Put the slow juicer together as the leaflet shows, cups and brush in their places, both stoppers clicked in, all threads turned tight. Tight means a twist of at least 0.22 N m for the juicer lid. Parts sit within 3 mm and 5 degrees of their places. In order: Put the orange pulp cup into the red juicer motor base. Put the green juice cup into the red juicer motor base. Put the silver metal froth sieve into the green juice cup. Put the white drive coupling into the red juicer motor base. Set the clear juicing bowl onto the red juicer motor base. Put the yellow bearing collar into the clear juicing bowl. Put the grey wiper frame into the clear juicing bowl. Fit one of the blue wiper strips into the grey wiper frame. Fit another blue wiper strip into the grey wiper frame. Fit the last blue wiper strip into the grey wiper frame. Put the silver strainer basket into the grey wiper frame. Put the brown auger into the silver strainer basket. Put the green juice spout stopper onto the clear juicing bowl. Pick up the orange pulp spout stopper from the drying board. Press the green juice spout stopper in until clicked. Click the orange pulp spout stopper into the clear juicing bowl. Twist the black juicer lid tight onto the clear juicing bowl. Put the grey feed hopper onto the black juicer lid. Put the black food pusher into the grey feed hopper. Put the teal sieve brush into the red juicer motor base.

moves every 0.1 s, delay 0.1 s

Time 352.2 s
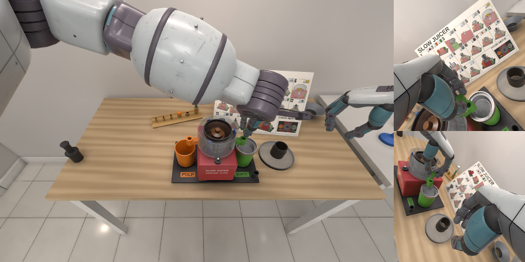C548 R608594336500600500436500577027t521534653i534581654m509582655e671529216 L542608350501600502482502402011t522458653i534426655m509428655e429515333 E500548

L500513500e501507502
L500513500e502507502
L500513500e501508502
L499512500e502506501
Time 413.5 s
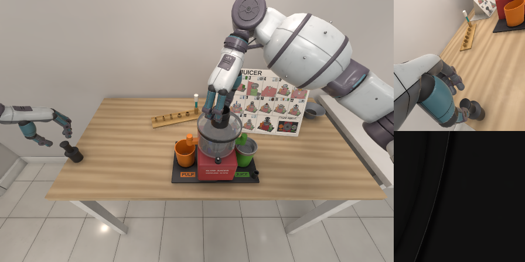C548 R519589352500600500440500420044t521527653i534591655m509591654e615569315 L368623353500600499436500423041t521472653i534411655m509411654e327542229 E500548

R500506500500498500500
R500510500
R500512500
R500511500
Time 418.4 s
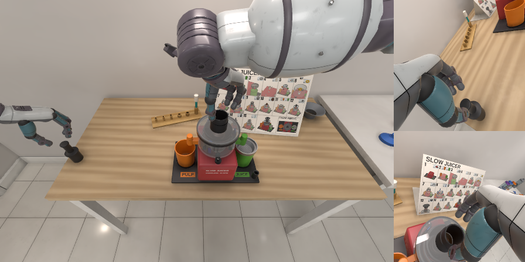C548 R520586352500600500575500566069t520513653i535601654m509603654e611518319 L368623353500600500436500423041t521472653i534411655m509411654e327542229 E500548

R536497520500492500500t500490500i499511500m500511500e538501476
R546500525500491501500t500489500i500511500m500511500e544503469
R550501526500490501500t500489500i500511500m500511500
R550500526500489500500t500489500i500509500m500511500
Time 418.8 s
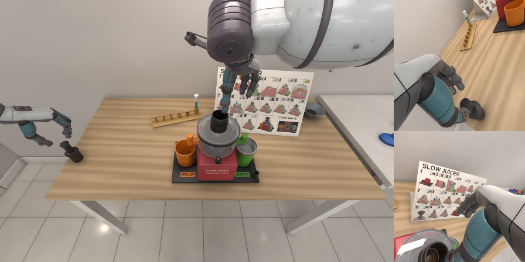C548 R533583360500600499568500574096t521500653i534616655m509617654e624517309 L368623353500600500436500423041t521472653i534411655m509411654e327542229 E500548

R549500526501489500500t500490499i499507500m500510500e540510464
R549500527501490501500e536509464
R549500527501490501500i500505499e532508465
R550500527501490500500e527509468
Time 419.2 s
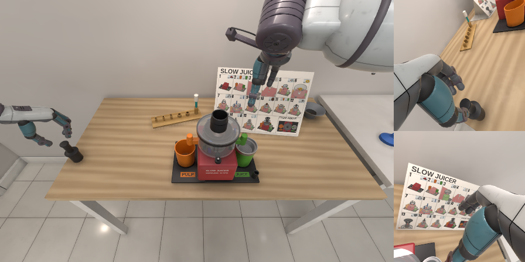C548 R554582371500600499555501583119t521488652i533626655m509630655e641520295 L368623353500600500436500423041t521472653i534411655m509411654e327542229 E500548

R550501527501489500500e525510469
R550501527501489501500e522509470
R550501527501490501500
R550499527502490501500
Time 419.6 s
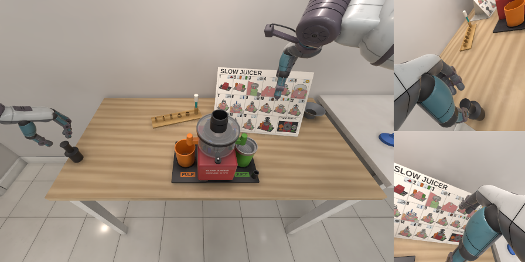C548 R576583382500600498541501591119t521487652i534630654m509630654e652525282 L368624353500600499436500423041t521472653i534411655m509411654e327542229 E500548

R550502527501490500500
R550500527501490500500e510505484
R549501527501490501500e507503488
R549500527501489501500e505505492
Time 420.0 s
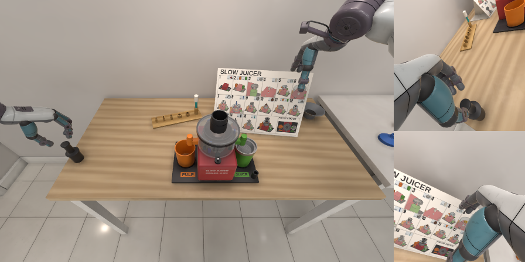C548 R597583394500600499527501596119t521487652i534630654m509631654e657528274 L368624353500600500436500423041t521472653i534411655m509411654e327542229 E500548

R550499528502489500500e503503495
R550501527501490500500
R549501527501490500500
R549506527501490500500
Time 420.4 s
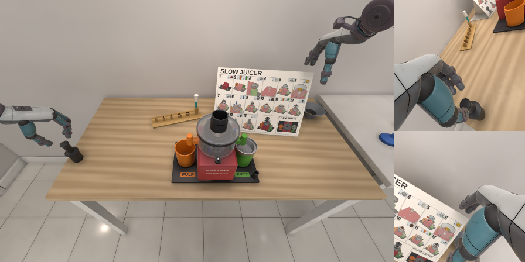C548 R619583405500600499511501599119t521487652i534630654m509631654e658529272 L368623353500600500436500423041t521472653i534411655m509411654e327542229 E500548

R547514526501491500500
R543523524501491500500e492509516
R538533521501492500500
R532541518501494500500
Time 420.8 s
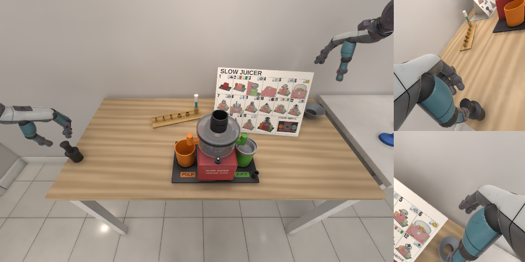C548 R639589416500600499496501600119t521487652i534630654m509631654e655533278 L368623353500600500436500423041t521472653i534411655m509411654e327542229 E500548

R525549514501495500500
R520552512501496500500
R518553510501496500500e489523515
R517553510501497499500e487523517
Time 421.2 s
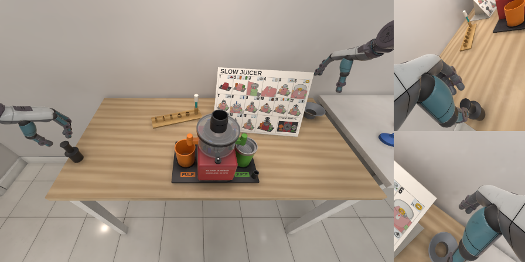C548 R651608422499600499487501599119t521487652i534630654m509631654e651542285 L368623353500600500436500423041t521472653i534411655m509411654e327542229 E500548

R514551508501498499500e487525516
R509550505501498500500e487526514
R505543503
R501533501
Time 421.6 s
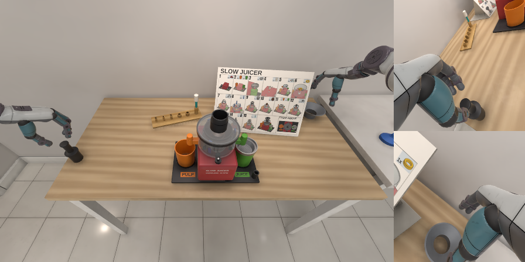C548 R657630425499600500483500599119t521487652i534630654m509631654e645552292 L368623353500600500436500423041t521472653i534411655m509411654e327542229 E500548

R500521500500500499500
R500508500
hold
R500500499
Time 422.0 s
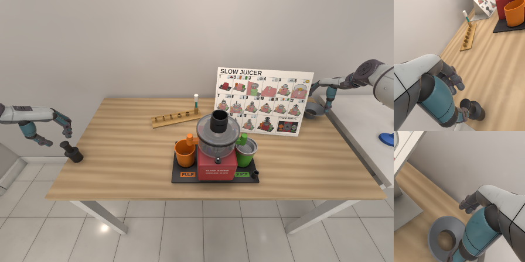C548 R657640426500600500483500598119t521487652i534630654m509631654e642558294 L368623353500600500436500423041t521472653i534411655m509411654e327542229 E500548

hold
hold
hold
hold
hold
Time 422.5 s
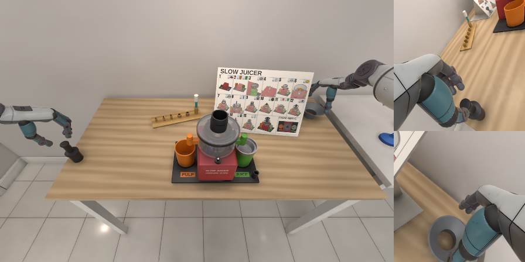C548 R657640425500600500483500598119t521487652i534630654m509631654e642558294 L368623353500600500436500423041t521472653i534411655m509411654e327542229 E500548

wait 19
R500506498
R500512496
R501516496
R501516498
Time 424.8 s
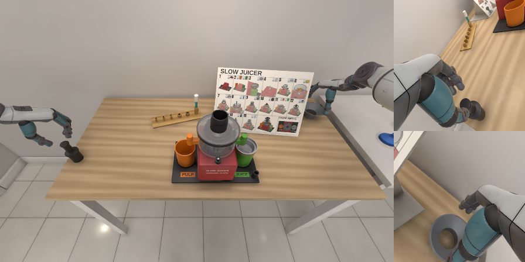C548 R657642425500600500483500598119t521487652i534630654m509631654e643559293 L368623353500600500436500423041t521472653i534411655m509411654e327542229 E500548

R500516499
R500513500
R499508500
R499503500
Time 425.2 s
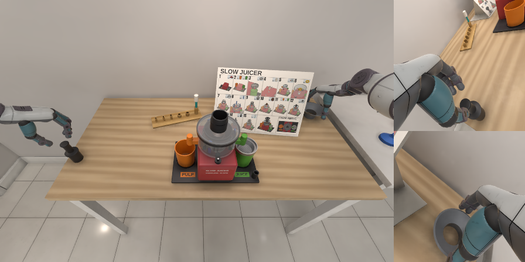C548 R658648424500600500483500598119t521487652i534630654m509631654e641562294 L368623353500600500436500423041t521472653i534411655m509411654e327542229 E500548

hold
hold
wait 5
Rt500507501i500495501m500497500
Rt500511501i500491501m500493500
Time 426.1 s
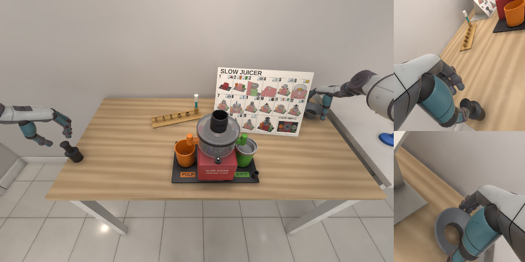C548 R658649424500600500483500598119t521487652i534630654m509630654e641563294 L368623353500600500436500423041t521472653i534411655m509411654e327542229 E500548

Rt500508501i500489501m500490500
Rt500501500i500498500m500490500
Rt500504501i500499500m499500500
Rt501509502i500498501m500502500
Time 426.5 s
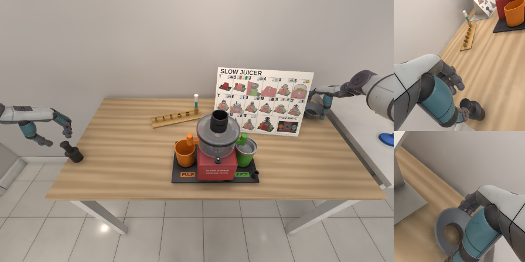C548 R658649424500600500483500598110t521492652i534623654m509620654e641563294 L368623353500600500436500423041t521472653i534411655m509411654e327542229 E500548

R500495500t500511502i500497501m500502500
R500485500t500508501i500495501m500499500
R500471500e508481494
R501457499i499494501m500498500e511474493
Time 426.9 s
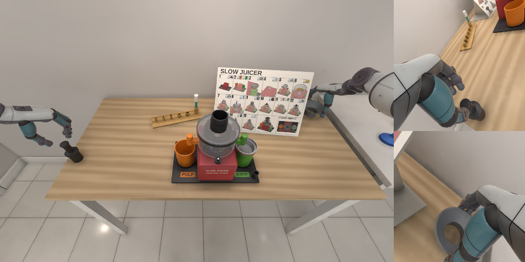C548 R657645424500600500483500598108t521495653i534625654m509623654e642562293 L368623353500600499436500423041t521472653i534411655m509411654e327542229 E500548

R501447499t501506501e511473491
R500444499e510474492
R500443500e508475493
R500444501e505476495
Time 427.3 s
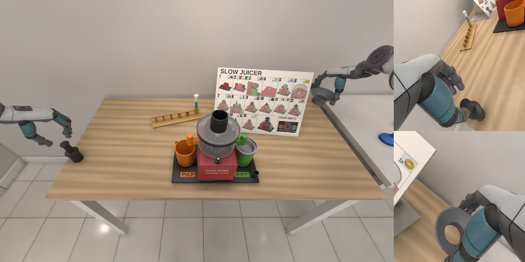C548 R658623424500600500483500599108t521495653i534624654m509622654e647550290 L368623353500600499436500423041t521472653i534411655m509411654e327541229 E500548

R501443501500500500500e503476496
R499443500e502477498
R497444499e502478497
R491447495499498500500e503480494
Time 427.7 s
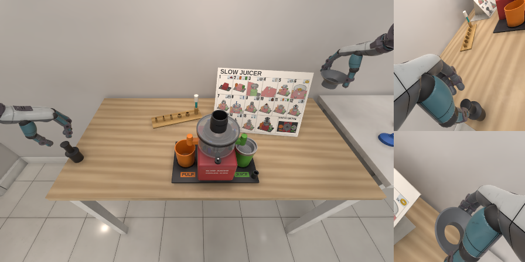C548 R657599424500600500483500599108t521495653i534624654m509622654e649540288 L368624353500600500436500423041t521472653i534411655m509411654e327542229 E500548

R482449491500496500500e506480490
R473454486500495500500
R465463481499494500500
R458473477499492500500
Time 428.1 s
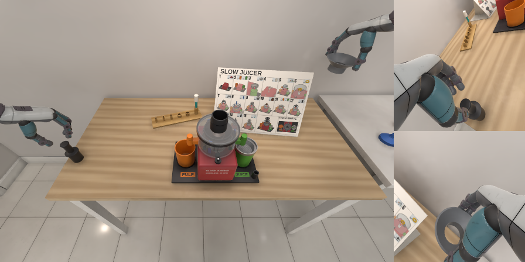C548 R648578419500600500477500597108t521495653i534624654m509622654e651532284 L368624353500600500436500423041t521472653i534411655m509411654e327542229 E500548

R454483476500491501500e511495481
R452492475500491501500e510495482
R450498474499491501500
R450500473499491501500
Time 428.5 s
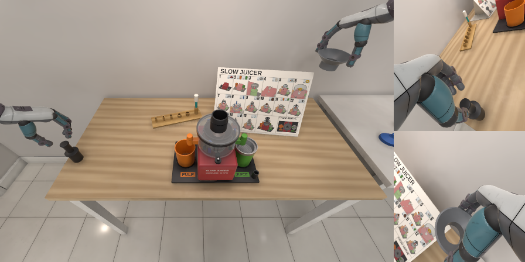C548 R629571409501600501465499594108t521495653i534624654m509622654e656529275 L368623353500600500436500423041t521472653i534411655m509411654e327542229 E500548

R450502473499491501500
R450501474499491501500
R449501474499490501500e502497496
R449501474499490501500
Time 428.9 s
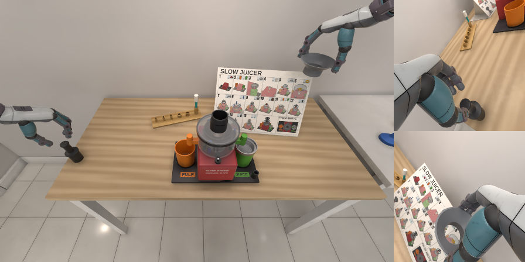C548 R607571398501600501453500588108t521495653i534624654m509622654e659530271 L368623353500600500436500423041t521472653i534411655m509411654e327542229 E500548

R450500474499491501500
R450501473499491501500
R450501473499491501500e499498502
R450501474499490501500e497496505
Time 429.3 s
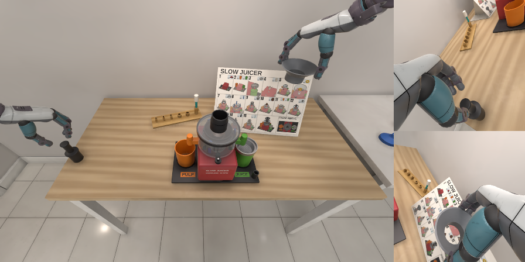C548 R586571386501600501442500581108t521495653i534624654m509622654e659529270 L368623353500600499436500423041t521472653i534411655m509411654e327542229 E500548

R450500474499490501500e497497506
R449501474500491501500e495498509
R449502474499491501500e494497511
R450499474499491501500
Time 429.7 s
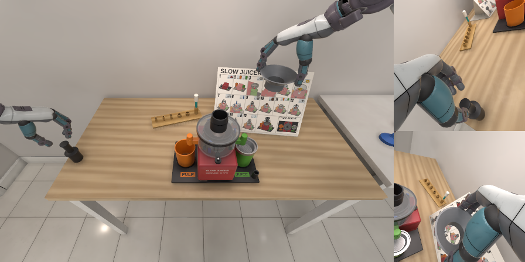C548 R564571375501600501431500572108t521495653i534624654m509622654e658527272 L368623353500600499436500423041t521472653i534411655m509411654e327542229 E500548

R451500474499491501500
R450501473500491501500
R450500473500491501500e488494518
R450499474500490500500e485490521
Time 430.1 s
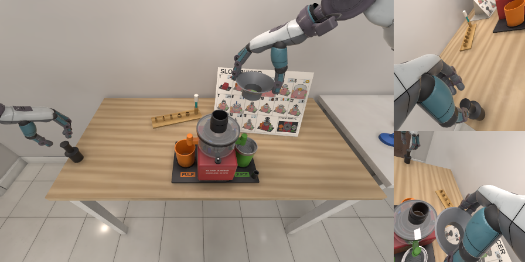C548 R542571364500600501422500563108t521495653i534624654m509622654e654527279 L368624353500600499436500423041t521472653i534411655m509411654e327542229 E500548

R453499475499491500500
R458500478499492501500
R467502483500494501500
R480507489500496501500
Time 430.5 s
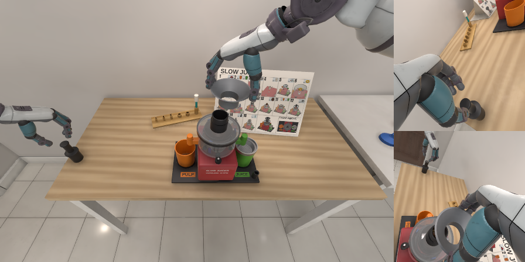C548 R523571354500600500415500552108t521495653i534624654m509622654e647523288 L368623353500600499436500423041t521472653i534411655m509411654e327542229 E500548

R491509495
R498506498
hold
hold
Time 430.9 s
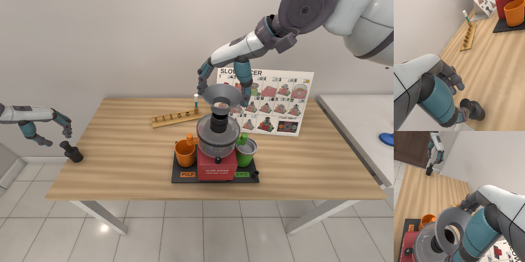C548 R519574352499600500414499550108t521495653i534624654m509622654e645524291 L368623353500600500436500423041t521472653i534411655m509411654e327542229 E500548

hold
R500504501e499497500 L498508501
R501508501499500500500 L496515502501500500500
R500510500 L496519502
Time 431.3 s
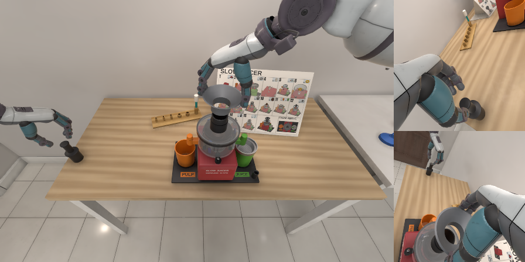C548 R519575352499600500414499550108t521495653i534624654m509622654e645524291 L367625353500600500436500424041t521472653i534411655m509411654e327542229 E500548

R500511500499500500500 L498520501
R500511500 L500518500
R500511500 L500515500
R500511499 L500509500
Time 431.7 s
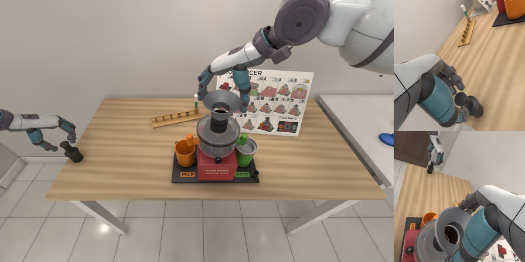C548 R519580352500600499414500550108t521495653i534624654m509622654e645526291 L366633354500600500436500423041t521472653i534411655m509411654e327542232 E500548

R500512499
R500512500
R500510500
R500506500
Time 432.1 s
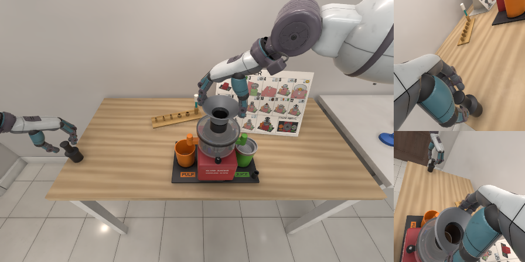C548 R519585352500600499414500550108t521495653i534624654m509622654e645528292 L366635354500600500436500423041t521472653i534411655m509411654e327542232 E500548

hold
hold
R500501500t500505501i500496501 Lt500498500i500502500m500501500
Rt500502500i500499500m500499500 Lt500495500i500505500m500504500
Rt500499500i500501500m500501500 Lt500492500i500508500m500508500
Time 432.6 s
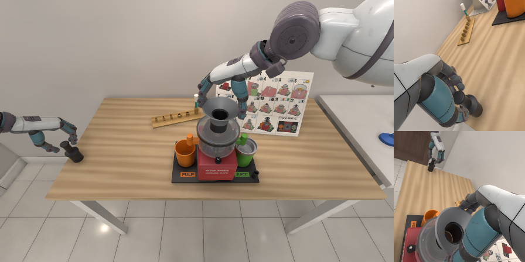C548 R519586352499600499414500550109t521495653i534624654m509622654e645529292 L366635354500600500436500423039t521471653i534412655m509412654e327542232 E500548

Lt500490500i500510500m500510500
R500500500t500499500i500501500m500502500 Lt500490500i500511500m500511500
Rt500499500i500501500 Lt500491500i500505500m500510500
Rt500497500i500502500m500504500 Lt501500499i499501499m500500499
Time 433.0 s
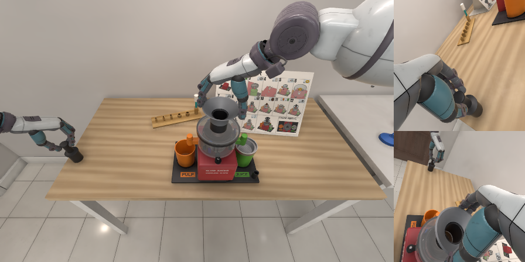C548 R519586352499600499414500550112t521493653i534626654m509624654e645529292 L366635354500600500436500423020t521463654i534422655m509422655e327542232 E500548

Rt500493499i500505499m500506500 Lt501494497i499503498m500500498
Ri500503500 Lt501489496i499505498m500502497
Ri500501500
Li499506499m500504499
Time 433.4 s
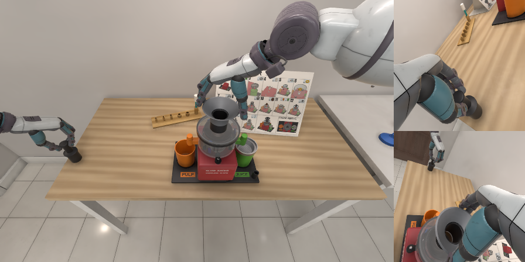C548 R519586352499600499414500550119t521486652i534631653m509629654e645529292 L366635354500600500436500423018t521461652i534422654m509423653e327542232 E500548

Rt501500500
Ri500499500 Lt501491498i499507498
Lt501490498m500505499
hold
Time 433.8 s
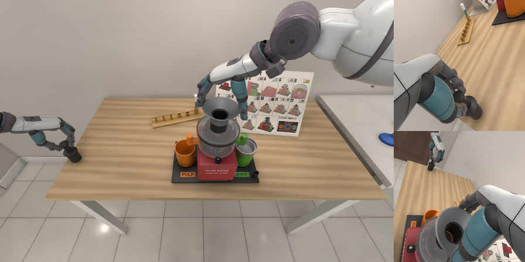C548 R519586352499600499414500550119t521486652i534629653m509630654e645529292 L366635354500600500436500423018t521461652i534423654m509423654e327542232 E500548

Lt502488497m500505498
Li498507498
hold
R500498500 L500498500
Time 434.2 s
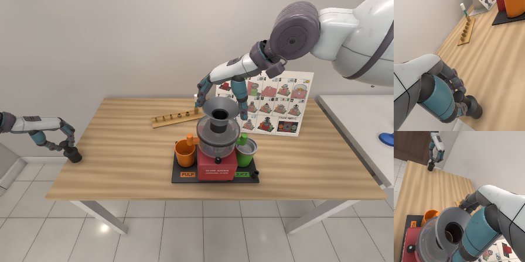C548 R519586352499600499414500550119t522486652i534629653m509630654e645529292 L366635354500600500436500423018t521461653i534423654m509423654e327542232 E500548

R500490500 L500489500
R501482500e499490499 L501479500
R503477499e500487497 L507470499
R507477498499501499500 L515465499500501501500
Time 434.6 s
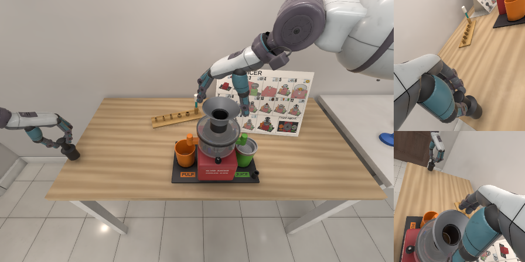C548 R520580352499600499413500550119t522486652i534629653m509630654e645527291 L367629354500600500436500423018t521461653i534423654m509424654e327542231 E500548

R520485496499502500500 L529466499500502501500
R533495495500504500500 L541472499499503500500
R545501493500505500500 L547473500499503500500
R550501492500505500500e528507457 L548472500500503500500
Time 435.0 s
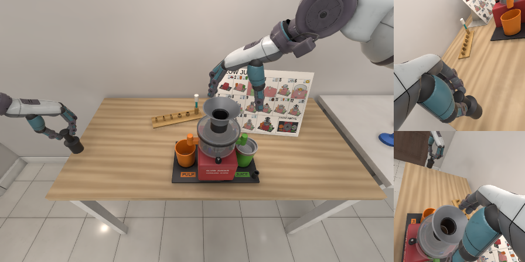C548 R530575350500600499416501554119t522486652i534629653m509630654e650526285 L380615353500600500433500426017t521461653i534423654m509424654e327541230 E500548

R552503491500506500500e526506454 L547474498500503500500
R550504491500506500500 L547474498500503499500
R550509491500506499500e512506475 L546474499500503499500e504487520
R550511492500505499500 L546474500500504500500
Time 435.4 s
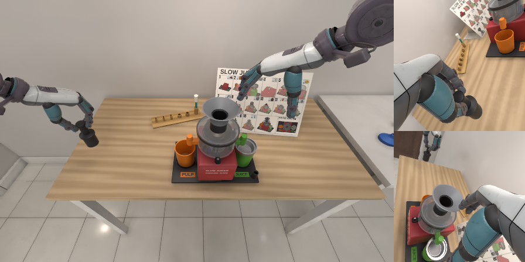C548 R552578346499600499421500561119t522486652i534629653m509630654e661530265 L400605353500600501430500428017t521461652i534423654m509424654e328538237 E500548

R550513492500505500500 L551467500500504500500
R551513492500506500500 L552465500500504500500
R551516491500506500500 L548475498499503500500
R549514492500506500500 L546474499500503499500
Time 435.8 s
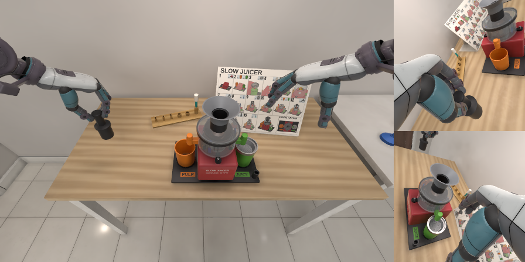C548 R573582342499600499426500567119t522486652i534629653m509630654e668534245 L421591352499600500426500432017t521461652i534423654m509424654e330530246 E500548

R548515492500505499500 L546474499500503499500
R548515492500505499500 L546474499500503499500e514477530
R548515492500506500500 L547473499500503500500
R545514492500505500500 L547473499500503500500
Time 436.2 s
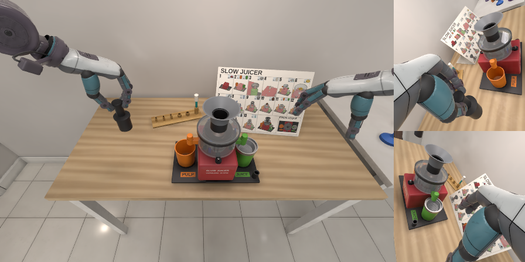C548 R595589338499600500432500573119t522486652i534629653m509630654e672540227 L441581352500600500424500435017t521461652i534423654m509424654e336523259 E500548

R536512494500504499500 L547475499500503500500
R524507497500503499500 L546474500500504499500e521475530
R511504499 L545474500500504499500
L546474500500503499500
